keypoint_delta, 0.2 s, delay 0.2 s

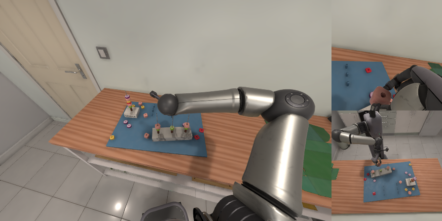R 39 401 385, -23 93 30, 80 0 59, 12, tips 13 21 104, 13 55 105, 6 37 53, -8 37 47. Base. Camera 636, 0 72 70, 100 0 0

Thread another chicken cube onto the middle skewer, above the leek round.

R500569500510500506491500492t502518495i503482494m500500500r500500500 B500500500
